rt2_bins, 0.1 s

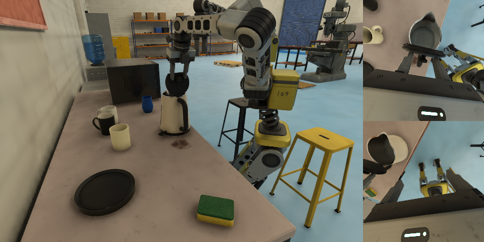R 339 40 369, 0 0 -100, 0 -100 0, 110. L 375 254 290, 22 -20 -95, -68 -73 0, 50. Camera 50 1036 459, 34 -84 -42, -93 -37 -2

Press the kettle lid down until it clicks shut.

0 128 128 128 128 128 128 0 136 120 123 126 125 128 139
